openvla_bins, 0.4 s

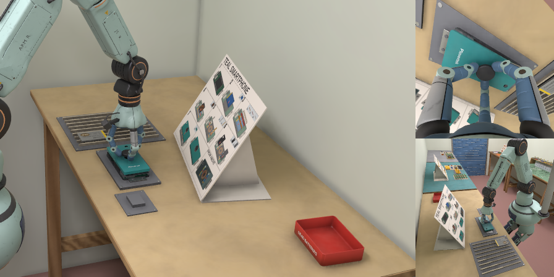R -221 40 1922, -7 90 43, -41 -41 81, 28, tips 0 -21 146, 20 11 145, -19 11 145. Base. Camera 907, 7 -90 -42

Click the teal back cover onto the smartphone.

128 130 128 128 129 128 24 128 128 128 128 128 128 128 128 128 128 128 128
